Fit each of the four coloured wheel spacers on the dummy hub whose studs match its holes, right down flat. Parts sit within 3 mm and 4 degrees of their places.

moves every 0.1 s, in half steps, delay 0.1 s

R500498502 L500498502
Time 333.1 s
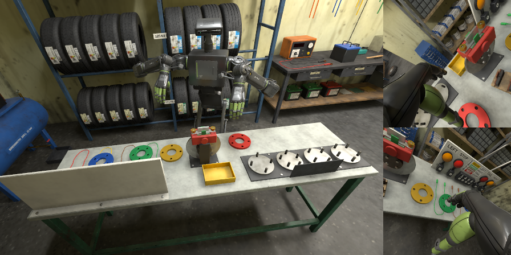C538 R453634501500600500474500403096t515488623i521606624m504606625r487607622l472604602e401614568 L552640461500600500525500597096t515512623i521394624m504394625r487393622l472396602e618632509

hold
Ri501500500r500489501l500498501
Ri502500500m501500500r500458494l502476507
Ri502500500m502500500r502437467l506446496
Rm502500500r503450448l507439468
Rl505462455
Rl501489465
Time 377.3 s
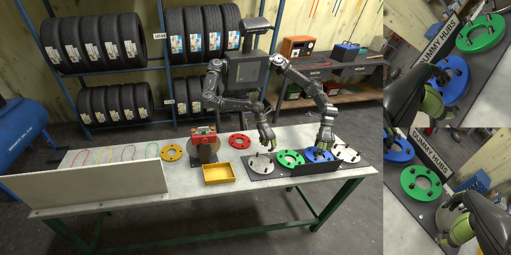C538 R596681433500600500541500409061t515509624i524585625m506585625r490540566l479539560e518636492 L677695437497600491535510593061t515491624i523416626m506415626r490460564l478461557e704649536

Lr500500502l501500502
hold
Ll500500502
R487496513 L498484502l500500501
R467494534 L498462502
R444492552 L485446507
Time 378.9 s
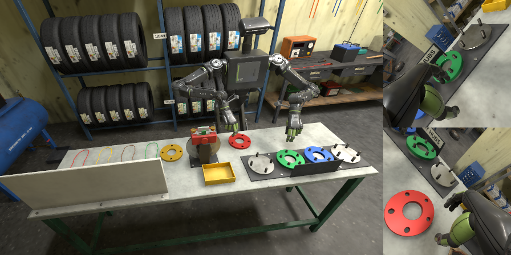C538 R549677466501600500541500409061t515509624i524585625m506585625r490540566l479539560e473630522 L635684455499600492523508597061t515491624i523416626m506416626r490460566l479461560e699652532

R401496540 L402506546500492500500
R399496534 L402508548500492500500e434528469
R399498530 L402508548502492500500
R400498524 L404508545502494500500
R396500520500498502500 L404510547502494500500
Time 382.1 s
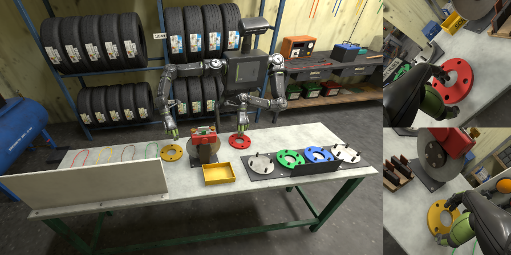C538 R462681463501600500541500409061t515509624i524585625m506585625r490540566l479539560e458614556 L572697482500600495505505600061t515491624i523416626m506416626r490460566l479461560e646670521

L502526500500500500500t500492500m500504499r500500499l500500499
L502518502t500497500m500502500r500500499l501500500
L502510502t500491499i500504499m500505499l500500499
Lt500502500i501500500m500499500r500500501l500500501
Lm500499500
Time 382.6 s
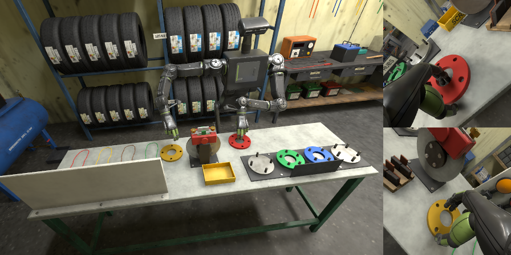C538 R462681463501600500541500409061t515509624i524585625m506585625r490540566l479539560e458614556 L572703481500600495506505600052t515486624i523419626m506420625r490460566l479461559e647671522

hold
L502502500t500496500i500505500m500505500
L502500502m500505500
L502498502i500506499m500505500r500500499
Lt500496500i500506500m500505500
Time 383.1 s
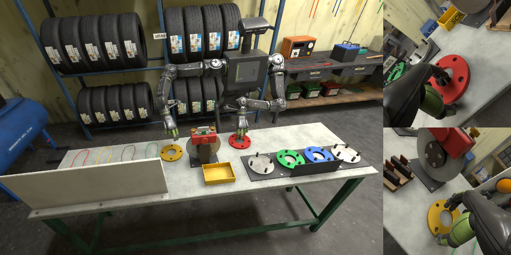C538 R462681463501600500541500409061t515509624i524585625m506585625r490540566l479539560e458614556 L572703481500600496505504600048t515485624i524422626m506423625r490460567l478461560e646671522

Lt500496500i500505500m501500500
Lt500496500i500499500m500499500
Lt500496500
Lt501495499i499505499m500504499l500500499
Lt502484497i499512498m500510498r500499498l501500498
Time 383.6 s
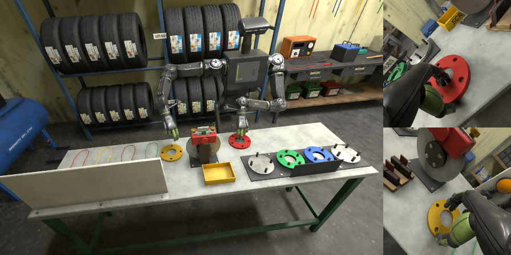C538 R462681463501600500541500409061t515509624i524585625m506585625r490540566l479539560e458614556 L572703481500600495505505600042t515481624i524425625m506423625r490460566l478461560e646671522

Lt503473493i498516497m500515496r500500497l501500497
Lt503471492i498516497r500500497
Lt502473493i499514497r500500497l501500497
Lt502479495i499512498m499509498r500500497
Lr500500497l501499498
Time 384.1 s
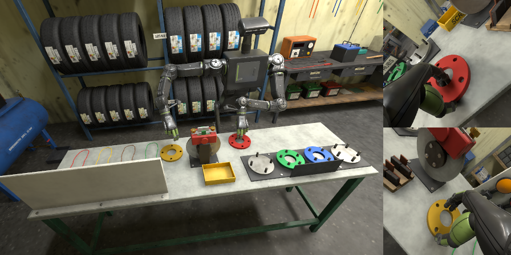C538 R462681463501600500541500409061t515509624i524585625m506585625r490540566l479539560e458614556 L572703481500600495505505600037t515479624i524428625m507427625r490460562l479461556e646671522

Lr500500497l500500498
L502494502l500500498
L506474500r500499497l500500498
L514454499
L543446491t502476494i499514497m499511496l500499499e532480480
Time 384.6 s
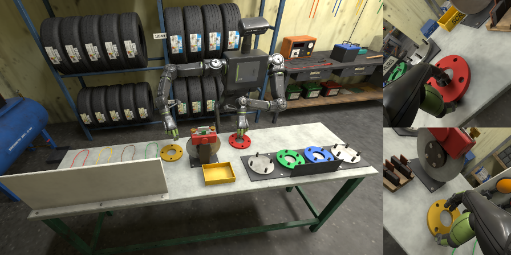C538 R462682463501600500541500409061t515509624i524585625m506585625r490540566l479539560e458614556 L572701481500600495505505600038t515480624i524427626m507426626r490460558l479461553e647671522

L574450484500502500500t503473493i499515496m499512496r499499499l500499499
L594460475500502500500t504473492m499516494
L600472474500502500500t502483494i499510498m500511497r500499499l500499499
L602480474500502500500i499508498m500508498r500498499
L582484480500502500500t498515507i501496503m500497505r500501510l501502508e573482512
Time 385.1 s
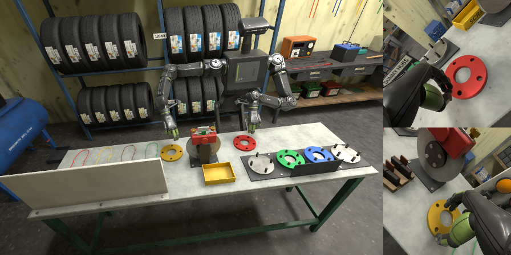C538 R462681463501600500541500409061t515509624i524585625m506585625r490540566l479539560e458614556 L591690476500600495507505600000t517452617i523442622m506442620r490458557l478459551e663667520

L541492491t498514507i501497503m500496505r500502510
Lt499510506i501499502m500498504
Lt500500502i500503501m500503501l500500502
L502498502t500495500i500505500m500505500
Lt500494500i500506500m500505500
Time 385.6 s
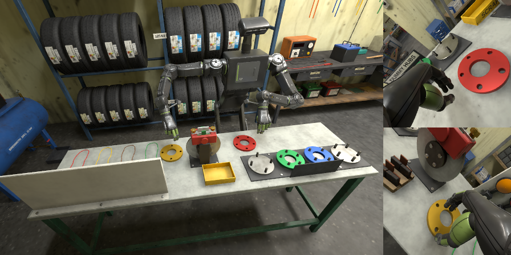C538 R462682463501600500541500409061t515509624i524585625m506585625r490540566l479539560e458614556 L601688474500600494508505600008t515464624i524442626m506442626r490460566l479461559e673664522

L498498502t500509500i500492500m500491500
L476500504t500523500i500480500m500481500
L453500508t500527500i501474500m500475500
L433500511500498500500t500521500i500482500m500482500
L425504512500496500500i500488500m500488500
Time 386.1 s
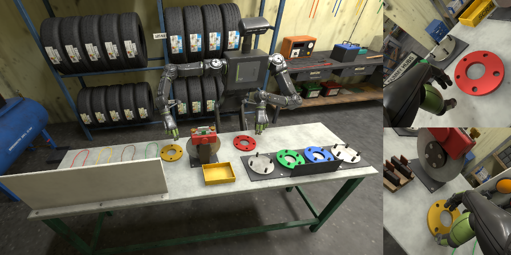C538 R462681463501600500541500409061t515509624i524585625m506585625r490540566l479539560e458614556 L596688474500600495508505600038t515480625i524427626m506427626r490460566l479461559e668665521

L429512510
L443520510498498502500e448504496
L463522507
L480518504
L492510503
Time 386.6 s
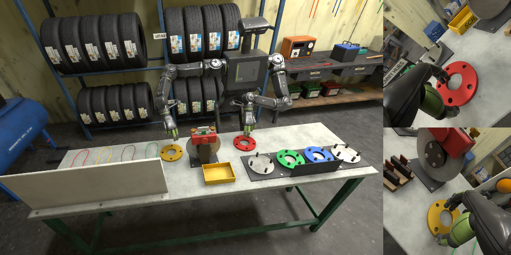C538 R462681463501600500541500409061t515509624i524585625m506585625r490540566l479539560e458614556 L579692476500600494506506600061t515491625i524415626m506415626r490460566l479461559e653667519

L498502502500500500500
L502498502
hold
L504502502
L504516502
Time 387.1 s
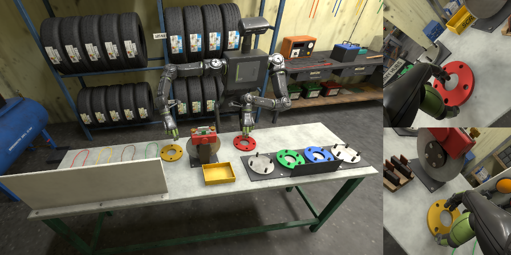C538 R462681463501600500541500409061t515509624i524585625m506585625r490540566l479539560e458614556 L578694476500600495506505600061t515491625i524415626m506415626r490460566l479461559e652667519

L504528502
L506530502
L504528504t500497500i500502500m500503500
L502522502
L502516502
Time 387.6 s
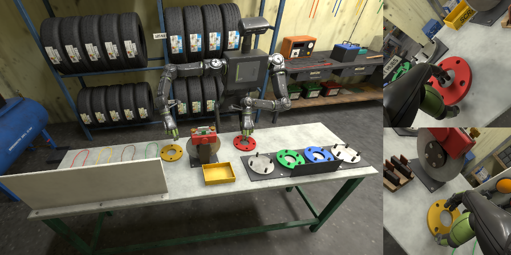C538 R462681463501600500541500409061t515509624i524585625m506585625r490540566l479539560e458614556 L579701476500600495506505600060t515490625i524416626m506416626r490460566l479461559e653670521

Lt500497499i500500499m500502499
Lt501490499i499503499m500505499r500500498l500499498
Lt500499500i500501500m501500500r500500499l500500499
Lt500501500i500501500m500499500r500500501l500500501
Lt500496500i500505500m500504500r500500501
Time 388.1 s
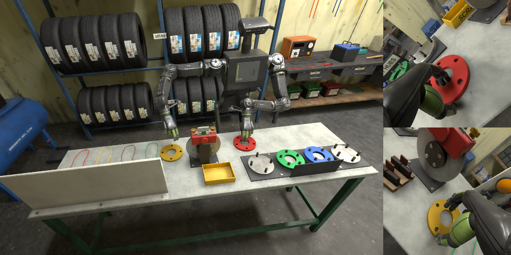C538 R462681463501600500541500409061t515509624i524585625m506585625r490540566l479539560e458614556 L579703477500600495506505600050t515485624i523419625m506421625r490460565l479461558e653670522

L504498502t500496500m500505500r500500501
L504496502i500505500
Lt500496500i500505500m500504500
Lt500497500i500505500m500505500
Lt500501500i500505500m500499500
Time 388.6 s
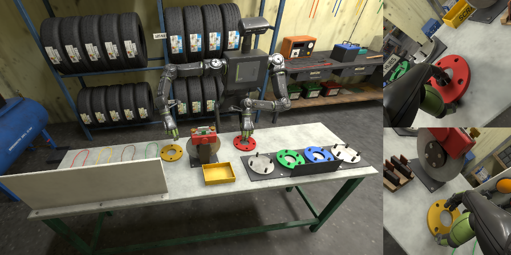C538 R462682463501600500541500409061t515509624i524585625m506585625r490540566l479539560e458614556 L579703476500600495506505600042t515482624i524425625m506425625r490460566l479461560e653670522

Lt500494499i500503499m500503499l500500499
Lt501482496i499508498m499508497r500500497l501500497
Lt502472493i499513497m499514496
Lt503471492i499514497m499514496r500500497l501499497
Lt503471492i499515497m500515496r500500497l501500497
Lt503472492r500500497l500500498
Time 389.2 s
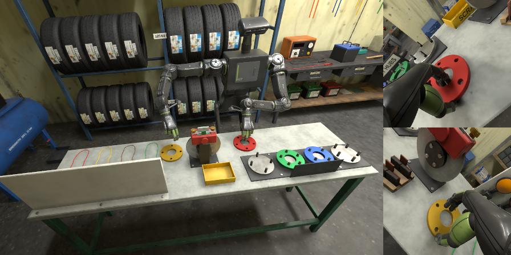C538 R462681463501600500541500409061t515509624i524585625m506585625r490540566l479539560e458614556 L579703476500600495506505600037t515479624i524427625m506427625r490460563l479461557e653670522

Lt502480495i499511498m499510497r500500497l500500498
Lr500500497l500500498
Ll500499498
Lr500499497l500499498
hold
